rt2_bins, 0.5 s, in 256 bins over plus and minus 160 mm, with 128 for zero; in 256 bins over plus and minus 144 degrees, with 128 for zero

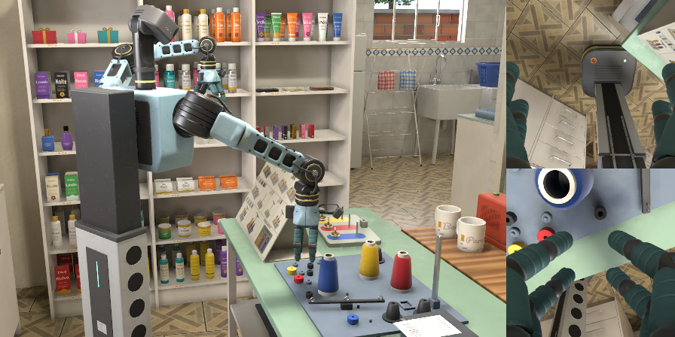R 78 -573 128, 0 1 -100, -87 -50 0, 28, tips 19 -22 131, 19 22 131, -19 22 131, -19 -22 131. L 472 147 417, 0 0 -100, 0 -100 0, 112, tips 19 66 131, 19 -66 131, -19 -66 131, -19 66 131. Base. Camera -1009 -1306 672, 75 62 -24, 64 -77 -1

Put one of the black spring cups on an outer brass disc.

0 122 127 77 128 128 128 191 128 128 128 128 128 128 128 128 128 128 128 128 128 128 128 128 128 128 0 128 128 128 128 128 128 128 128 128 128 128 128 128 128 128
